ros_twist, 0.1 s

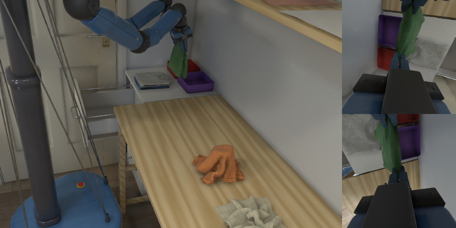R 673 129 1045, 31 14 -94, 95 -11 30, 8. L 687 246 1046, 27 -20 -94, -95 11 -30, 8. Base. Camera -160 -1316 1665, 41 75 -52, 90 -44 7

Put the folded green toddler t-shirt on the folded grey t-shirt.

right_twist: {linear: {x: 0.015, y: 0.122, z: -0.007}, angular: {x: 0.20, y: -0.16, z: 0.00}}
right_gripper: {position: 0.005}
left_twist: {linear: {x: 0.017, y: 0.123, z: -0.015}, angular: {x: 0.03, y: -0.14, z: 0.00}}
left_gripper: {position: 0.006}
cmd_vel: {linear: {x: 0.000, y: 0.000}, angular: {z: 0.00}}
